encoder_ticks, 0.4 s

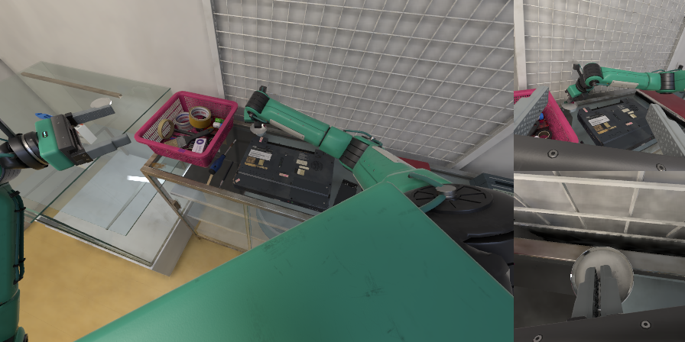R joints 45 37 -48 84 -153 80 61, 735 -350 46, 46 -25 -86, -47 -88 0, 4. L joints 32 32 -16 116 -78 59 -37, 554 95 357, 19 -98 -7, -98 -20 0, 110. Torso joints 812. Camera 122 -33 643, 52 -26 -81, -45 -89 0
2561,2468,1507,3001,309,2959,2741,4,2409,2410,1863,3366,1156,2725,1631,110,812

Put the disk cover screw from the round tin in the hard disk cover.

2553,2510,1518,3154,337,3050,2764,6,2409,2410,1863,3367,1156,2725,1632,110,812
